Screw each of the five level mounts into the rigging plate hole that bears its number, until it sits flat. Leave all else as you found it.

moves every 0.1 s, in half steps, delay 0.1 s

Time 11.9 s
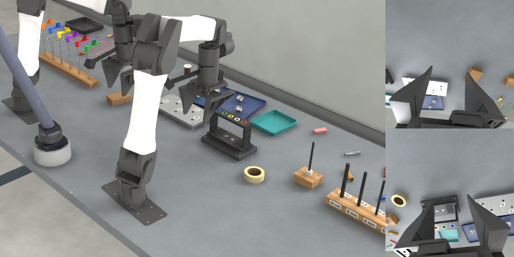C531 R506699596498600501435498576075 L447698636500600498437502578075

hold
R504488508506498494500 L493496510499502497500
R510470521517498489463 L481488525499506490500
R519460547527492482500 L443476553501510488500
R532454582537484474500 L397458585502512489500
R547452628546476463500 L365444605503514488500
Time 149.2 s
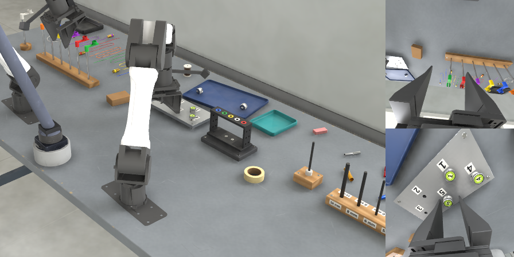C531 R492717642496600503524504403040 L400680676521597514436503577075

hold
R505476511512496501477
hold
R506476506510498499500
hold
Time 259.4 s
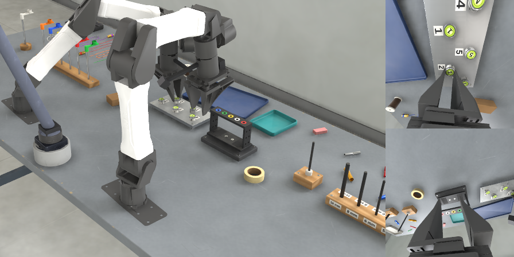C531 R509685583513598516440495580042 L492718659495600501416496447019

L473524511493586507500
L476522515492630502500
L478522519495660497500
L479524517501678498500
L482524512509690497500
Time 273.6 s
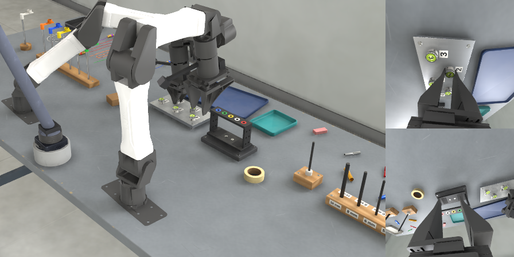C531 R509685583513598516440495580042 L495716658510599491586496551020

L504502491519676511500
L493506496507636512500
L486506503496590509521
L485504504
hold
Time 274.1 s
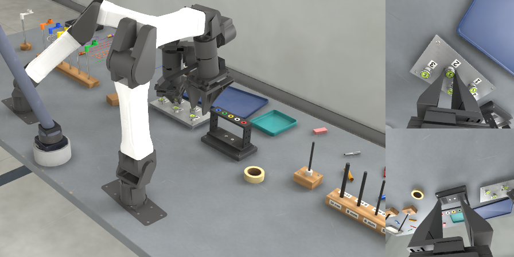C531 R509685583513598516440495580042 L495717658500600498595500469032

hold
L493490507497500501500
L485498504505460503500
L479504503510414507500
L479504498504370505500
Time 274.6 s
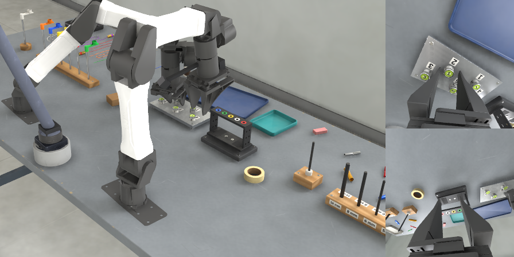C531 R509685583513598516440495580042 L493720657495600497592503460041

L483510493492338504500
L480516494485322504500
L482512495482312502500
L497504508486306496500
L515496517493302488500
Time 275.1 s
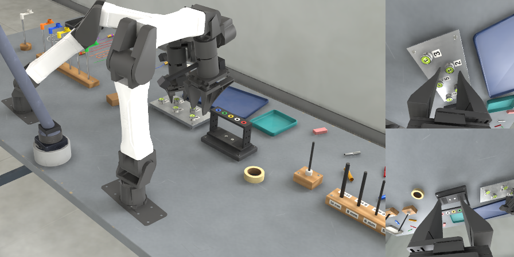C531 R509685583513598516440495580042 L492719657501600493593502536041

L528480516496302481500
L533466508497304476500
L519470503498306484500
L496482499497304498500
L487488498495304504500
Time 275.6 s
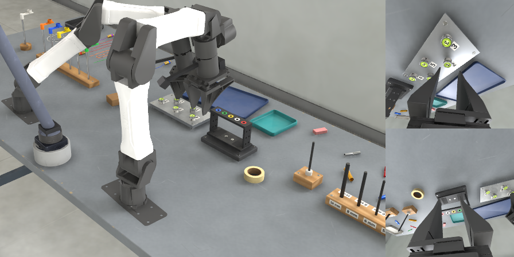C531 R509685583513598516440495580042 L494715659515599498514500599041

L487488498493304507500
L492482497488304507500
L499476494484306506500
L500476493475304512500
L503476495471304514500
